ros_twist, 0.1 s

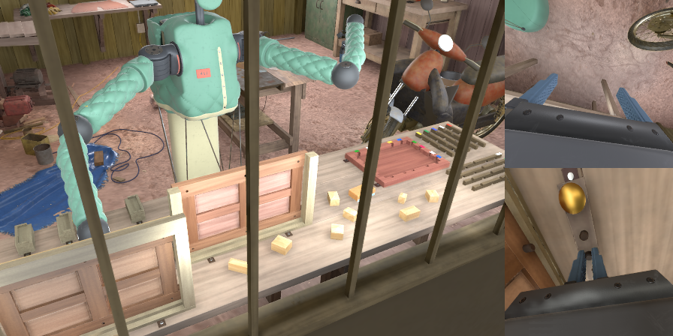R 900 -732 43, 0 0 -100, -100 9 0, 12. L 247 766 283, 0 0 -100, 0 100 0, 110. Base. Camera 1906 -812 1038, -73 43 -54, 51 86 0

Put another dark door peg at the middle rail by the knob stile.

right_twist: {linear: {x: 0.001, y: 0.000, z: 0.049}, angular: {x: 0.00, y: 0.00, z: 0.00}}
right_gripper: {position: 0.000}
left_twist: {linear: {x: 0.003, y: -0.001, z: 0.000}, angular: {x: 0.00, y: 0.00, z: 0.00}}
left_gripper: {position: 0.110}
cmd_vel: {linear: {x: 0.000, y: 0.000}, angular: {z: 0.00}}
